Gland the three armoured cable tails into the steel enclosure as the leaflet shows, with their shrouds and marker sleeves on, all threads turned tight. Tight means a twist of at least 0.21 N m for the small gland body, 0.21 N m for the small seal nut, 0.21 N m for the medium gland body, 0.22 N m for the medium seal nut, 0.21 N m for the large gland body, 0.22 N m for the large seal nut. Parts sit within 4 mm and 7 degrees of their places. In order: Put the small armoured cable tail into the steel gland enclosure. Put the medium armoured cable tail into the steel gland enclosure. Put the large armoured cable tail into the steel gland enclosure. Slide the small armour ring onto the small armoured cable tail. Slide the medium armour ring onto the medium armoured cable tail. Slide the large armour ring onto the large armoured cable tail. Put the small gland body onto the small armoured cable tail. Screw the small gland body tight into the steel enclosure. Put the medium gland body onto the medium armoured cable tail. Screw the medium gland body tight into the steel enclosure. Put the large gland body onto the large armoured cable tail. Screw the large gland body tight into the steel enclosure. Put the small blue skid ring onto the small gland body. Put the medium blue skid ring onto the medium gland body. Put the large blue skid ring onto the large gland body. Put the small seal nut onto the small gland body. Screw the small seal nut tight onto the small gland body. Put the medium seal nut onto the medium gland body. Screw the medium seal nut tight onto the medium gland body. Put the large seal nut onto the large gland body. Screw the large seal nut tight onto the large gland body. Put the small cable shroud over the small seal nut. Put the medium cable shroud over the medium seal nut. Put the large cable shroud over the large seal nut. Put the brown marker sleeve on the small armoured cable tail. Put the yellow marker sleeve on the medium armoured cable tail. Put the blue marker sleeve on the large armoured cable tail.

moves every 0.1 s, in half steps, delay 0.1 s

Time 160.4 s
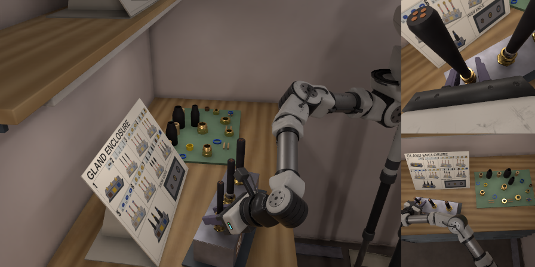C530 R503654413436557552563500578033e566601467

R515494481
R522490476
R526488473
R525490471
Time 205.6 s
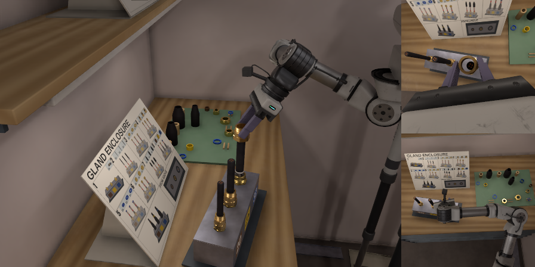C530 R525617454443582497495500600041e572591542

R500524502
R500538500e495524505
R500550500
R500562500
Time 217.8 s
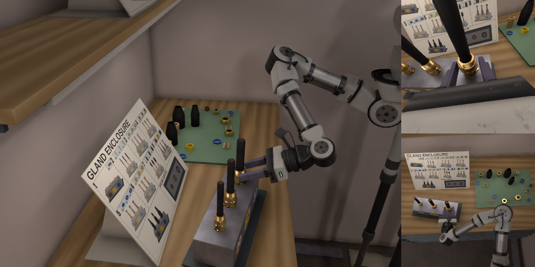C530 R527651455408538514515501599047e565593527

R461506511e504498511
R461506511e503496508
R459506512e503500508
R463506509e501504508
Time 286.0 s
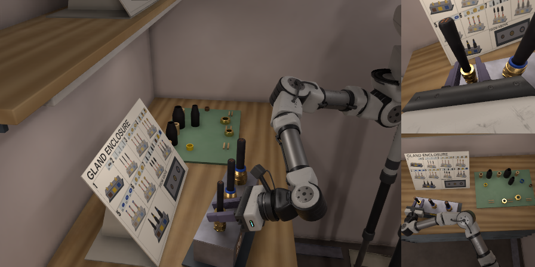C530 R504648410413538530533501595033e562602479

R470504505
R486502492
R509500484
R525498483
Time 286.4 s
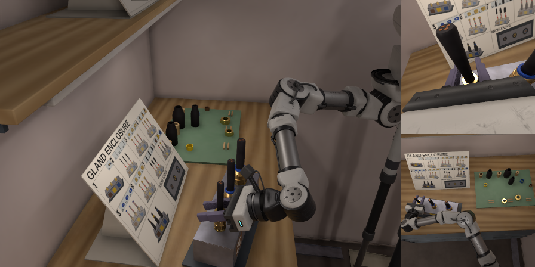C530 R499648411413538531534501594033e561603479

R537498481
R539496481
R539494481
R537496481e507492482
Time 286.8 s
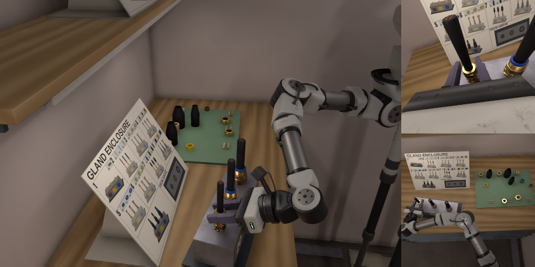C530 R505648409413538531534501594033e562602477

R528496489
R516498497500498498500
R506500501496494489500
R500500502492490477500
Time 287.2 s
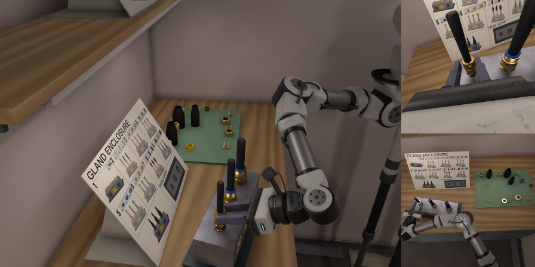C530 R510647407413539530532500595032e563601476

R498500500491486471500
R496500501493486471500
R496502501493486471500
R496502501493486471500
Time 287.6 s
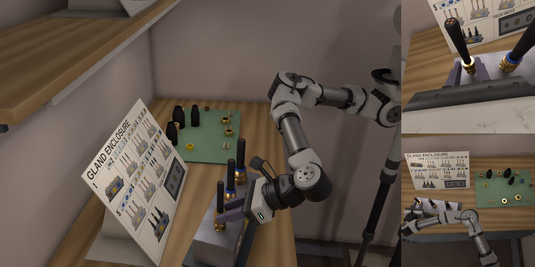C530 R510647407421558519523500597032e561600484

R496500501492484469500
R498500500494484469500
R498502500497486470500
R498502498497488474500
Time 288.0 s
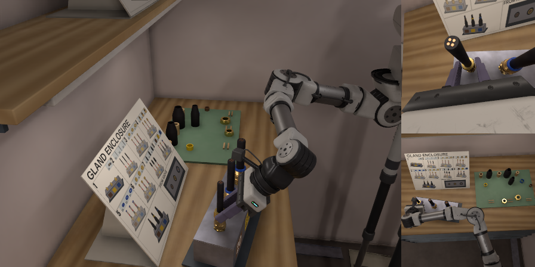C530 R509647407434575507512501599032e560600491

R498502498497492484500
R500500500
hold
hold
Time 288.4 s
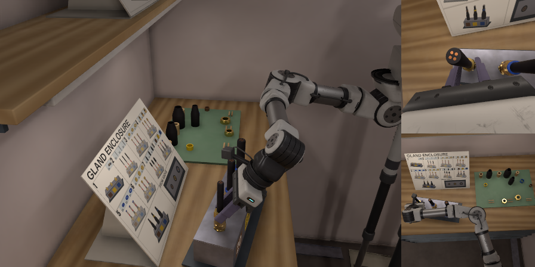C530 R509647407442581503507501600032e559601494

R500500500500500500468
hold
hold
hold
hold
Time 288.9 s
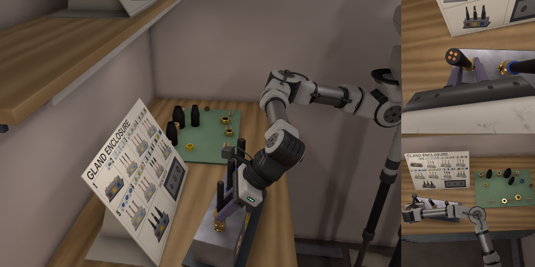C530 R509647407442581503507501600027e559601494

hold
R498500500500514500500
R498500500500526500500
R500500500500532500500
R502500500500532500500
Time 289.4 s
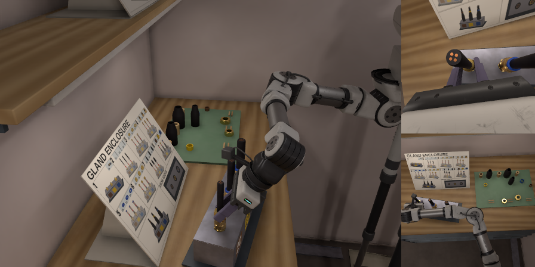C530 R509647408443581511519500598027e559601490

R502500500500532500500
R502500500498532500500
R504500501498532500500
R502500500500534500500
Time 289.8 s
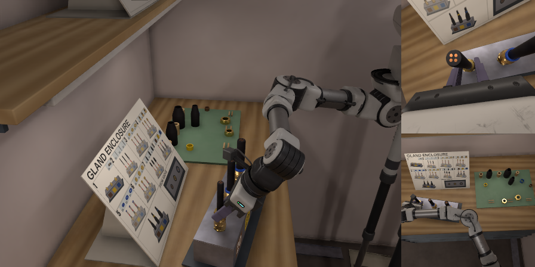C530 R509647408446581523539500592029e561602483

R502500500500534500500
R502500500498530500500
R504500499498518500500
hold
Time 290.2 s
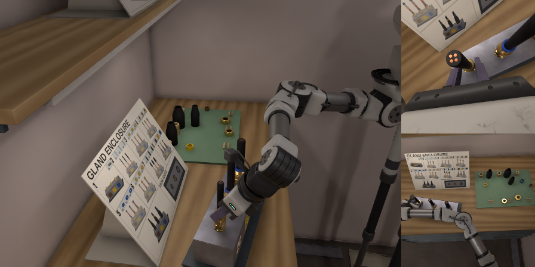C530 R509647408452581534558500582030e563603475

hold
R504500497500502500512
hold
hold
hold
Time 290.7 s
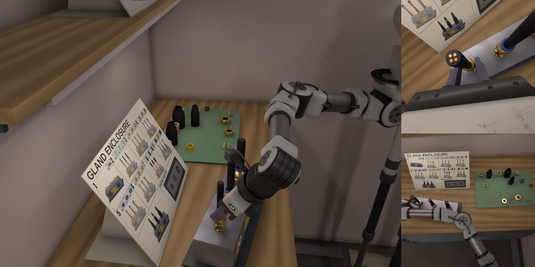C530 R509647408452581534559500581038e563603474

hold
hold
hold
R518488489
R538470477e513472483
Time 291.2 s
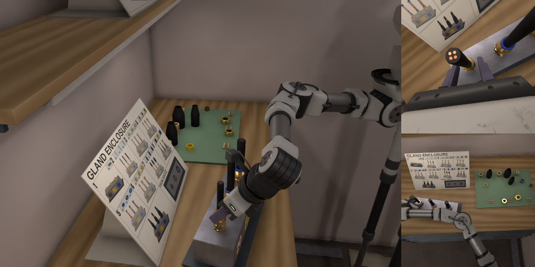C530 R509647408453581534559500581042e563603474

R553444476e520448486
R559424489500502500504
R562416503
R562418515500502498500
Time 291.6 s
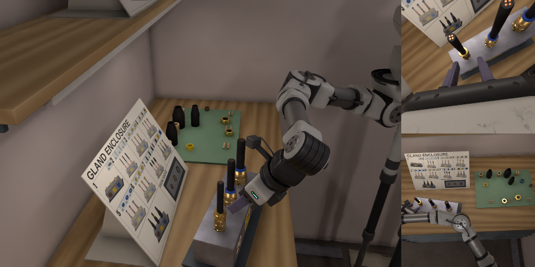C530 R521634404453581534559501580042e566594472

R557426536500504498500
R552436560500506500500e506450556
R541452580502508500500e506450576
R530468594502508498500e506454588
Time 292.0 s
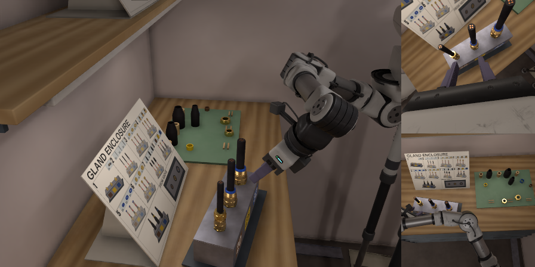C530 R533619414453581535561501579046e568584480

R517484603500508498500e504468597
R510496608500508498500e502484601
R504504609500508498500e502494601
R502508609502508498500
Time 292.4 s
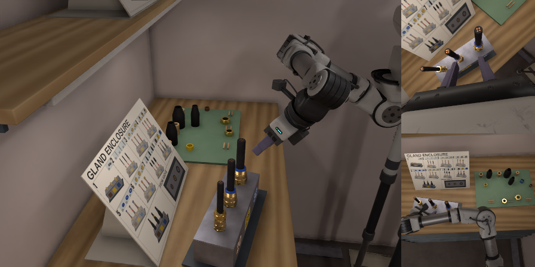C530 R537616436455581538565501576046e569577500

R501512608502508498500
R500512608500508500500
R500512608500510500500
R500510608500510498500e528512595
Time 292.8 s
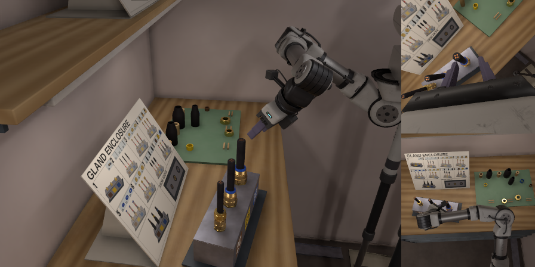C530 R537618459457581540570501572046e571576521

R501510608500508498500e531516592
R501510608502508500500e537516591
R501510606502508500500
R501510606500508500500
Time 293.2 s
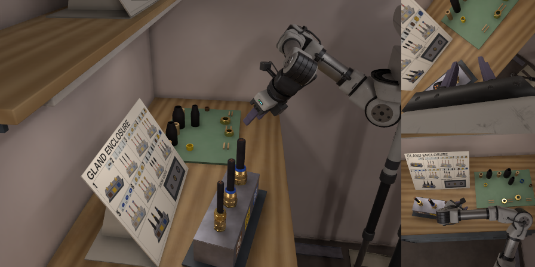C530 R537620482460581543574501567046e578579542

R499510606500508500500
R499510606500508500500
R501512606500508498500e556526573
R501516604500508498500e557530567
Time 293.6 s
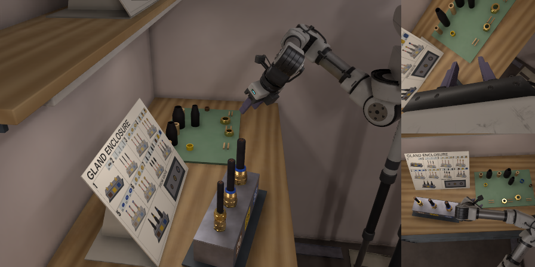C530 R537623504463581545578501563046e589582559

R498522602502508500500e560524558
R494530601502510500500e570500546
R494538599500512500500e566498539
R491546593500514500500
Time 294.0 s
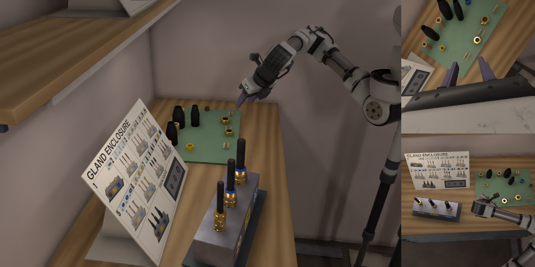C530 R536628526466581547582500558046e603587572

R487560586500514500500
R484570578500514500500
R482578568500516500500
R480584559500516500500
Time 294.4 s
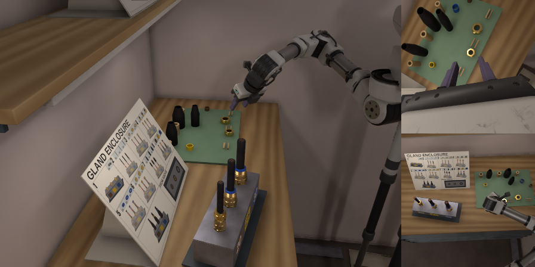C530 R533642544472582550587500549046e611592579

R478588547500516500500
R477588539500516500500
R481578528500514500500
R485560517500510502500
